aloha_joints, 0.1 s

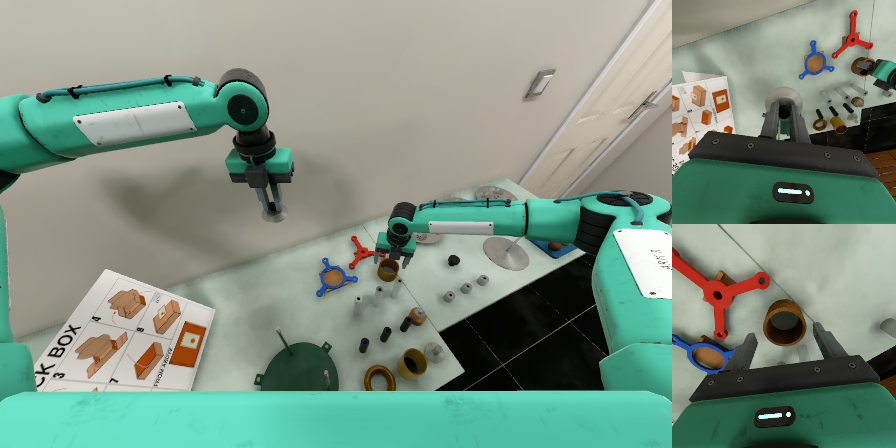R joints 82 38 -110 100 79 -67 77, 555 -183 76, 0 0 -100, -21 -98 0, 83. L joints 106 40 -91 114 105 -93 73, 500 138 389, 0 0 -100, -2 -100 0, 16. Torso joints 708. Base. Head 0 47. Camera 136 0 718, 68 0 -73, 0 -100 0
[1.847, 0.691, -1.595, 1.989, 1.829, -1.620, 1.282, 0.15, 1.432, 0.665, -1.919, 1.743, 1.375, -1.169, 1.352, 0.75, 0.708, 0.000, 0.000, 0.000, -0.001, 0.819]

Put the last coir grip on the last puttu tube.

[1.847, 0.691, -1.594, 1.988, 1.829, -1.620, 1.281, 0.00, 1.400, 0.655, -1.924, 1.714, 1.354, -1.146, 1.344, 0.75, 0.708, 0.000, 0.000, 0.000, -0.001, 0.819]
